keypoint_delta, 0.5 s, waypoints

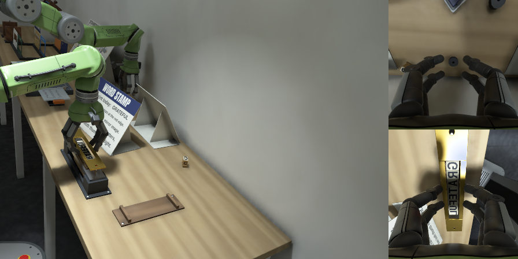R -235 512 847, 0 100 0, -82 0 -57, 38, tips 18 -27 146, 18 28 146, -18 27 146, -18 -27 146. L -211 534 1419, 0 100 0, -56 0 83, 35, tips 18 26 147, 18 -26 147, -18 -26 147, -18 26 147. Base. Camera 600, 8 43 90, 98 -18 0

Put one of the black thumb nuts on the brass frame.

R502503499486499492511499509t500517494i500475491m500476491r500524491 L505520503506500492495500508t500495500i500505500m500505500r500495500 B500500500
